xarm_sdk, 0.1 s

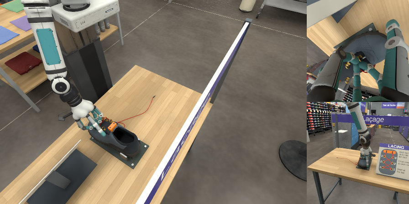R 551 -349 122, 44 6 -90, -17 98 -2, 1, tips 0 -8 134, 98 -32 140, 4 9 135, -7 4 134, -99 -32 141. Base. Camera 1028 -482 849, -39 46 -80, 76 65 0
arm.set_servo_cartesian([550.9, -349.1, 121.8, -178.9, 26.2, -169.6])
arm.set_gripper_position(6)
arm.move_thumb(0.0, -7.8, 134.2)
arm.move_index(98.4, -32.1, 140.4)
arm.move_middle(4.0, 8.8, 134.5)
arm.move_ring(-6.9, 4.4, 134.4)
arm.move_little(-98.5, -31.9, 140.7)
base.move(0.0, 0.0, 0.0)

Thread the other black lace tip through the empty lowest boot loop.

arm.set_servo_cartesian([550.5, -349.7, 122.8, -179.0, 26.2, -169.6])
arm.set_gripper_position(8)
arm.move_thumb(0.0, -10.8, 132.2)
arm.move_index(108.4, -35.1, 133.4)
arm.move_middle(7.0, 8.8, 132.5)
arm.move_ring(-6.9, 8.4, 132.4)
arm.move_little(-106.5, -34.9, 134.7)
base.move(0.1, -0.2, 0.0)
